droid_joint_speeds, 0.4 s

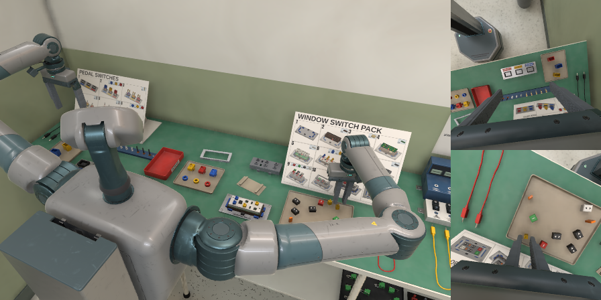R joints 80 61 -82 91 85 -89 10, 614 -462 56, 0 0 -100, -33 94 0, 21. L joints 1 112 9 101 113 -94 13, 436 587 301, 0 0 -100, 0 100 0, 128. Torso joints 662. Base. Camera -295 -442 992, 69 34 -64, 42 -91 -3

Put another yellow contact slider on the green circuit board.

[-0.07, 0.00, -0.05, -0.02, -0.02, 0.13, -0.03, 0.84, 0.00, -0.01, -0.01, 0.01, -0.01, 0.00, 0.00, 0.00, 0.004, 0.000, 0.000, 0.000]
